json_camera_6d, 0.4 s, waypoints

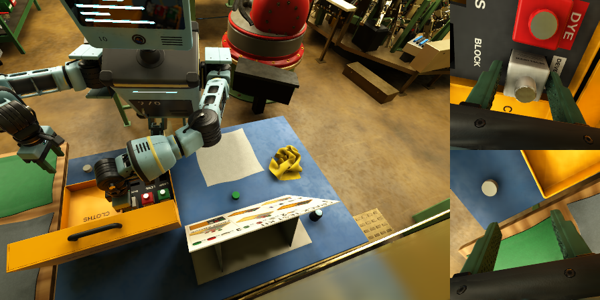R -577 40 749, -6 61 79, 6 79 -61, 59. L -337 193 784, -6 60 80, 31 77 -56, 52. Base. Camera 812, 6 -60 -80
{"right": {"position": [-0.577, 0.040, 0.749], "rotation": [0.996, -0.005, 0.084, 0.055, 0.793, -0.606], "gripper": 0.059}, "left": {"position": [-0.337, 0.193, 0.784], "rotation": [0.949, -0.215, 0.231, 0.311, 0.772, -0.555], "gripper": 0.052}, "base": [0.000, 0.000, 0.000]}

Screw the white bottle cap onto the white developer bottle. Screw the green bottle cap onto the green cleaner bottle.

{"right": {"position": [-0.576, 0.037, 0.754], "rotation": [0.983, -0.100, 0.156, 0.174, 0.787, -0.592], "gripper": 0.059}, "left": {"position": [-0.332, 0.166, 0.750], "rotation": [0.943, -0.229, 0.241, 0.327, 0.768, -0.551], "gripper": 0.052}, "base": [0.000, 0.000, 0.000]}
